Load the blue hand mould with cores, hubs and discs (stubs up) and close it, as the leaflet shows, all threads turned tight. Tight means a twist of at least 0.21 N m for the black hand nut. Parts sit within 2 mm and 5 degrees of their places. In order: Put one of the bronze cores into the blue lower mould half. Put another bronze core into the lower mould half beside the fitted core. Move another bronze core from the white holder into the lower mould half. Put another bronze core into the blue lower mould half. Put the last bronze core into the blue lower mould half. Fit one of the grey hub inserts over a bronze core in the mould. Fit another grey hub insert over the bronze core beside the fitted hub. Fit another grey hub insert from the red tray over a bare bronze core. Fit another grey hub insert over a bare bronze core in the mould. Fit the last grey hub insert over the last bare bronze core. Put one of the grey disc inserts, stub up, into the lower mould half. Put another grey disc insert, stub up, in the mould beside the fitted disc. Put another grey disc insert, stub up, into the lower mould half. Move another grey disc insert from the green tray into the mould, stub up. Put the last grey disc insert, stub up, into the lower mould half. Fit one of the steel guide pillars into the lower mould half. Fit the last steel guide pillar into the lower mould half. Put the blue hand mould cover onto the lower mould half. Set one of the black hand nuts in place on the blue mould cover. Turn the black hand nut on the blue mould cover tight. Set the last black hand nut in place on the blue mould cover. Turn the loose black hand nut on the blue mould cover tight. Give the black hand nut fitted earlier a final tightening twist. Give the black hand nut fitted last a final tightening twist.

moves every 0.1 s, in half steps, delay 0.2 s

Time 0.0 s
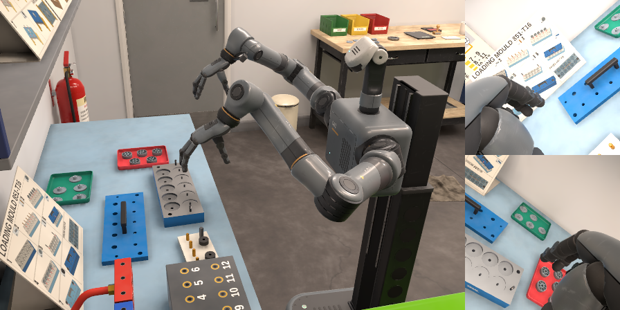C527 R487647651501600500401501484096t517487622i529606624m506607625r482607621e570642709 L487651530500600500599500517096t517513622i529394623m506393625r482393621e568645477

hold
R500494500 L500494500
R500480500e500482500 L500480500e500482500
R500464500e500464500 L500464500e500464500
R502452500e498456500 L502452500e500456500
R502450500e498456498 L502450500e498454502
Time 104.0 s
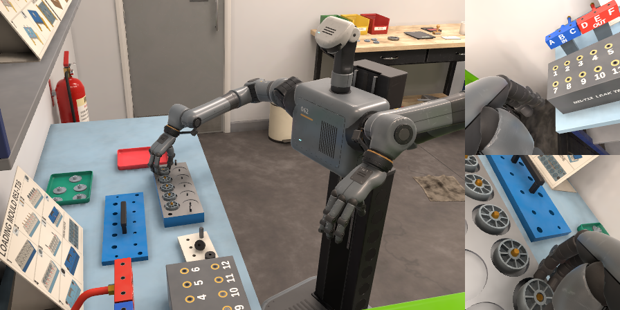C527 R439718639498600502430500429036t517519623i526573625m506571624r486542556e530660704 L569649459500600500579500562096t517513622i529394623m506393625r482393621e668599516

R500496500t500499500i500502500m500502500
R500490500t500499500i500503500m500503500
R500482500t500497500i500503500m500503500
R500476500t500496500i500505500m500507500r500499504
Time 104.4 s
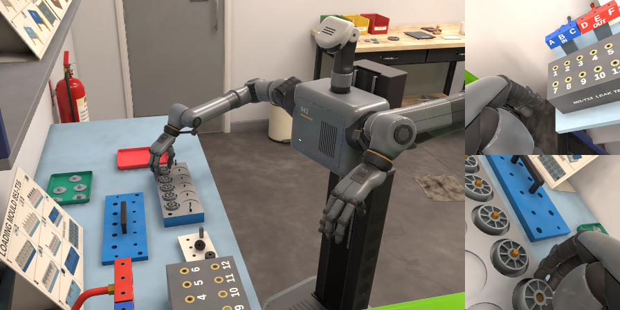C527 R439718639498600502430500429040t517517623i526574625m506572625r486542556e530660704 L569649459500600500579500562096t517513622i529394623m506393625r482393621e668599516

R502470501t500498500r500499505
R506458511500502500500m500504500r500499505
R510452526500506500500r500499506
R518456554500514500500r500499505
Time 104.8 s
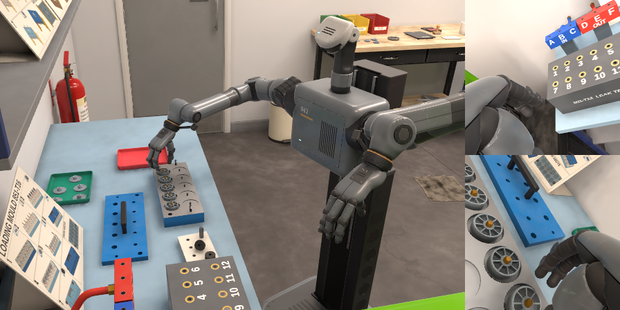C527 R440712639498600502430500429049t517514623i526579625m506579625r487541560e531659705 L569649459500600500579500562096t517513622i529394623m506393625r482393621e668599516

R526464576498522499500
R531470590498524499500r500500502e571502517
R534476593500524500500
R536482594501526498500
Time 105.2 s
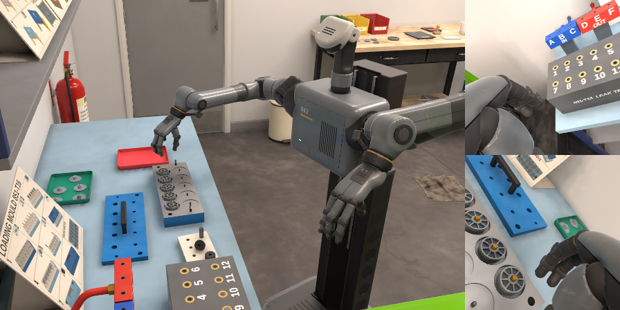C527 R444702652497600501421499438049t517514623i527580625m506579625r487540566e540659708 L569649459500600500579500562096t517513622i529394623m506393625r482393621e668599516

R537490592501526498500e571526498
R535496585501524498500e561538489
R534500573500520500500e555528489
R525502552502514501500e537520490
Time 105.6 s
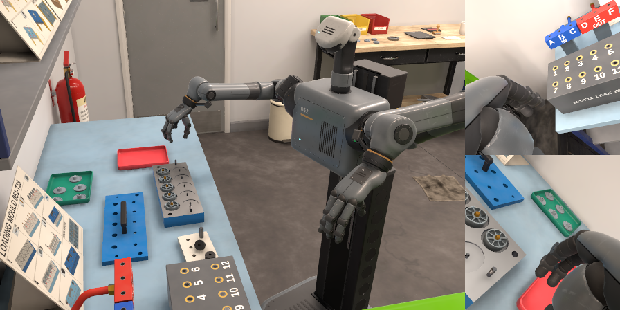C527 R452699673498600502411499455049t517514623i527580625m506579625r487540566e557662710 L569648459500600500579500562096t517513622i529394623m506393625r482393621e668599516

R514500532503510499500e517516492
R505500513
hold
hold
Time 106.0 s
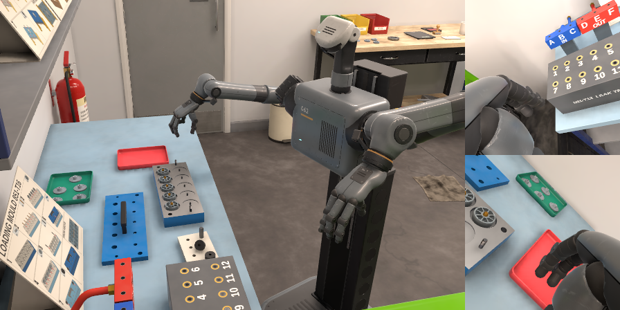C527 R457699683498600503407499464049t517514623i527580625m506579625r487540566e566667707 L569649459500600500579500562096t517513622i529394623m506393625r482393621e668599516

hold
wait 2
R498500499
hold
R498500499
